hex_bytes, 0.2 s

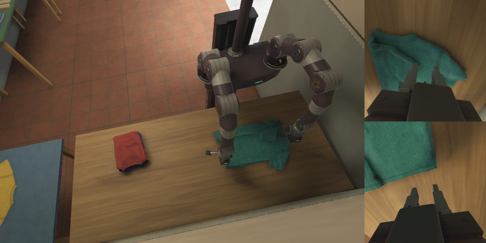R 153 1184 307, 0 100 1, 10 1 -99, 36. L 560 1173 423, 0 100 0, 9 0 -100, 36. Base. Camera 2073, -7 90 44, 100 7 0

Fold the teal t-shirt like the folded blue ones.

87A82583780C7F47D09EF77895376F80E80D6E89F1800800800
